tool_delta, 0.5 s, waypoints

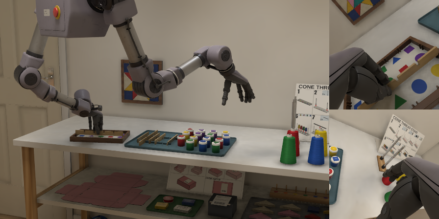R 285 347 1870, 0 100 0, 79 0 61, 96, tips 15 -12 123, 26 105 124, 5 106 125, -16 106 122, -40 102 103. L -330 567 2234, 7 100 7, -26 8 -96, 0, tips 15 -41 124, 21 -54 126, 5 -53 125, -11 -51 121, -28 -49 110. Base. Camera 610, 0 20 98, 100 0 0

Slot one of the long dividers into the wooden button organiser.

R500500500 L499501512t506464481i498525488m500507497r501506498l500499500 B500500500
